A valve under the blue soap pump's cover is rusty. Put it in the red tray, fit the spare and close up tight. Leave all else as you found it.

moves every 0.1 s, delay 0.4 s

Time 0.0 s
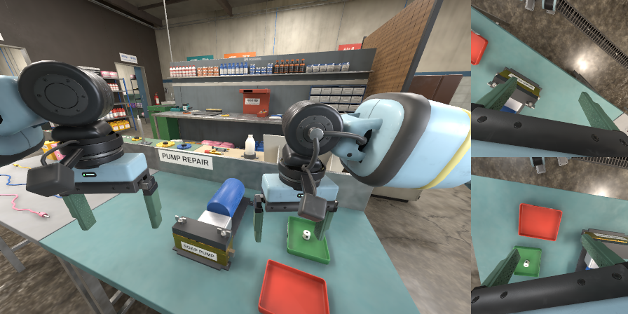C523 R525567305499600501400499497110e597526283 L448557302500600501400500497110e383519265 E498523

hold
B500501499
B501504497
B502509494
B502513491
B503517488
B504521485
B505525482
B506528480
B506531478
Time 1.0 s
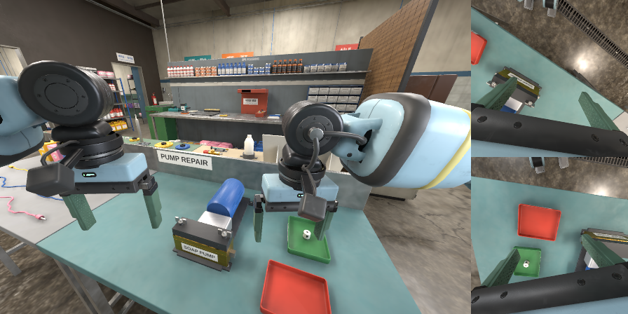C523 R525567305499600501400499497110e597526283 L448557302500600501400500497110e383519264 E498523

B506533477
B507535475
B507536474
B507537473
B508537473
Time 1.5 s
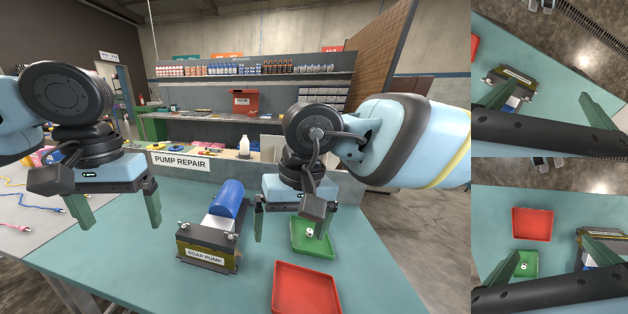C523 R525567305499600501400499497110e597526283 L448557302500600501400500497110e383519265 E498523

B508537473
B507537474
B507536475
B507534476
B507532477
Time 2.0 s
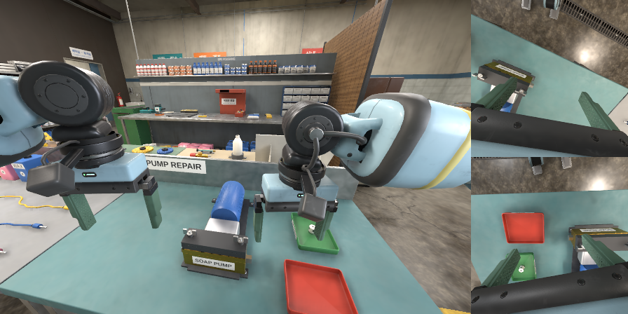C523 R525567305499600501400499497110e597526284 L448557302500600501400500497110e383519265 E498523

B506530478
B505527481
B504523483
B504520486
B503516488
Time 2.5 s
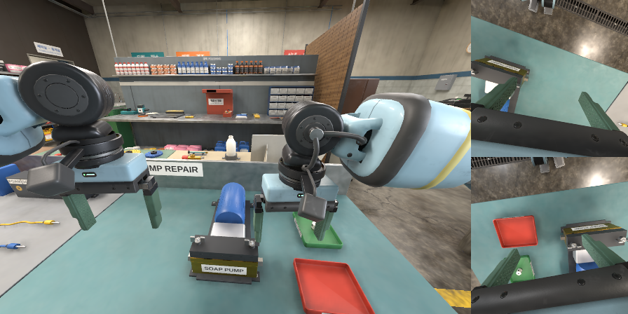C523 R525567305499600501400499497110e598526283 L448557302500600501400500497110e383519265 E498523

B502512491
B502508494
hold
hold
hold
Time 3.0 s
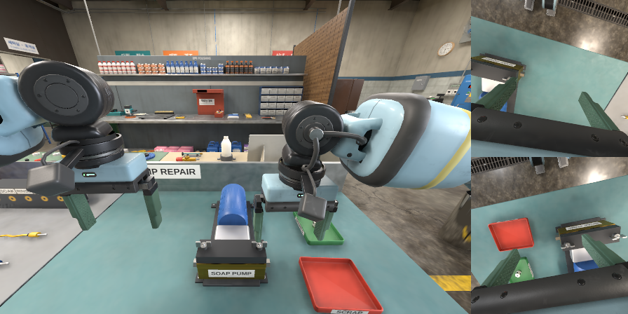C523 R525567305499600501400499497110e598526283 L448557302500600501400500497110e383519265 E498523

hold
hold
hold
hold
E500501
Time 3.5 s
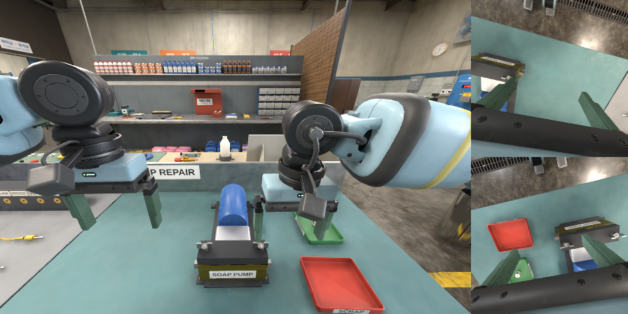C523 R525567305499600501400499497110e597526283 L448557302500600501400500497110e383519265 E498523

E501514
E503540
E505567
E506581
E506572
hold
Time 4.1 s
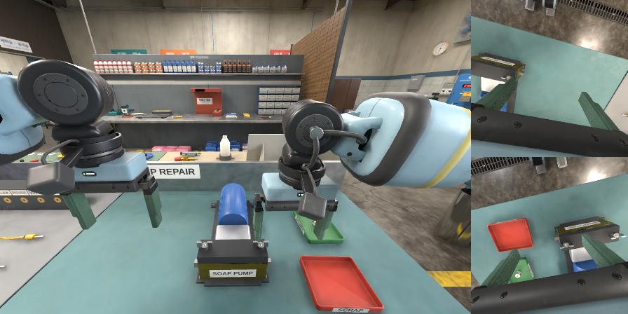C524 R525566305499600501400499497110e598525283 L448557302500600501400500497110e383519265 E498524

hold
hold
hold
hold
hold
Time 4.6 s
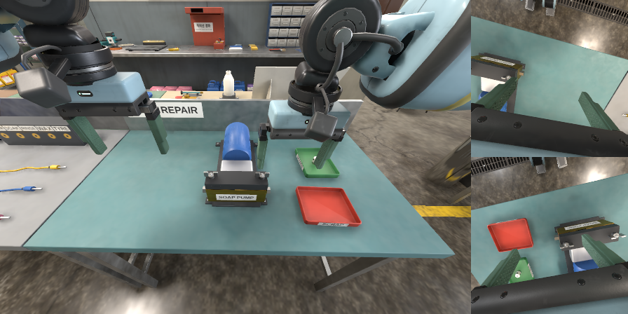C544 R527558307499600501400499500110e599517283 L450549306500600501400500500110e384511270 E500544

hold
R498504505500500500460 L505504502500500500460
R496508513 L511510504
R494515524 L521518508
R491521534 L530525511
R490526537 L536531512
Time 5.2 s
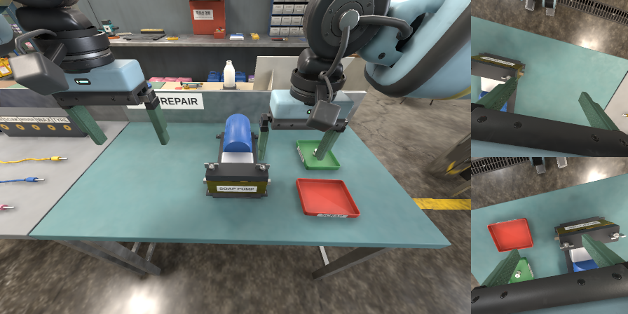C545 R527558307499600501400499500110e599517283 L450548307500600501400500500110e384510271 E500545

R491527534500501499500 L538533513e531506522
R494522522 L536532512500500500500e530508520
R497516510500500500500 L531530510e527512518
R499509503 L520524506e518510512
L509517503
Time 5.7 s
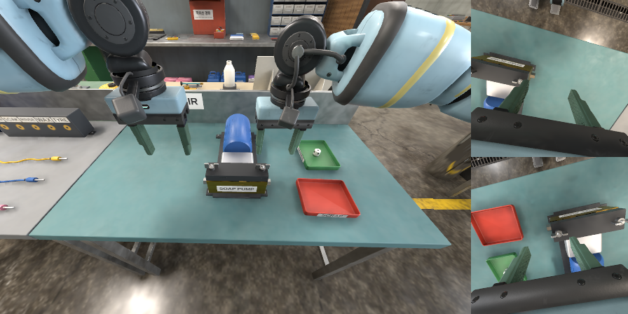C545 R523568323500600500400500500070e592522288 L465561312500600500400500500070e394513279 E500545

L501508501
L499503500
hold
hold
R502505501 L501506502500501500500
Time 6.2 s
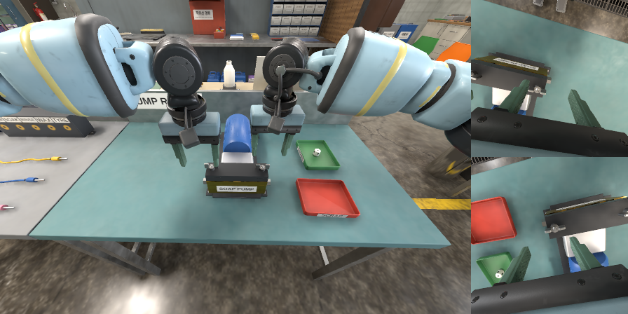C545 R522574327500600500400500501070e588526291 L476574315500600500400500500070e405518287 E500545

R503511502500501500500 L501513503500502500500
R503519503 L501521503
R503522501500501500500 L501524504
R502515490e506502498 L501516512
R501505478e509496496 L500505522
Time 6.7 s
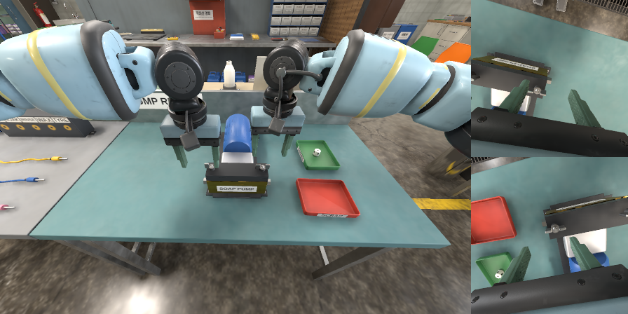C545 R523576328500600500400500501070e589527291 L476576316500600500400500501070e405519288 E500545

R504499474e514498494 L495500525
R510499475 L490500525
R516500485 L484500515
R520499497 L479499504e486497494
R519500509 L480499491
